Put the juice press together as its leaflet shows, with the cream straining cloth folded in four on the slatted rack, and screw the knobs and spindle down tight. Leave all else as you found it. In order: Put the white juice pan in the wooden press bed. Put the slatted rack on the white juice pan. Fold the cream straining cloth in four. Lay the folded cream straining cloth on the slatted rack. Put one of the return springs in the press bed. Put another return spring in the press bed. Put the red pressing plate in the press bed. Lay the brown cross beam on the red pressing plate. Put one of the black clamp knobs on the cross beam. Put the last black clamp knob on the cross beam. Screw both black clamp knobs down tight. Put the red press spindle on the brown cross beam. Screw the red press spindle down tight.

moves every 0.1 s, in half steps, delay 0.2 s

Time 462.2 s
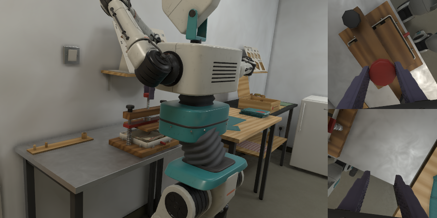C512 R544556602500600499537501593050e616508601 L487552549499600500544500410051e455457487

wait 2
L500500500498546500500
L500500498498592500500
L500500498498606498500
L500500500498606498500
L500500500498606500500
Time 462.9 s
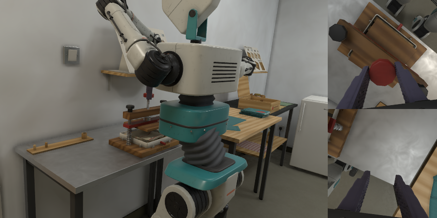C512 R544556602500600499537501593050e616508601 L487552549499600500501500400051e451460488

L500500500498608500500
L500500500498608500500
L500500500498606500500
L500500500498606500500
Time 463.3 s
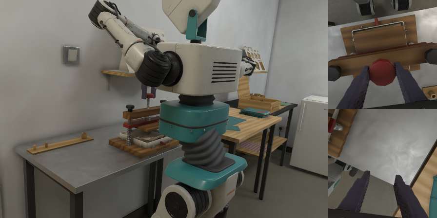C512 R544556602499600499537501593050e616508601 L487552549500600500427500432051e444468489

L500500500498606500500e491524509
L500500500498606500500
L500500500500608500500
L502500500500608500500
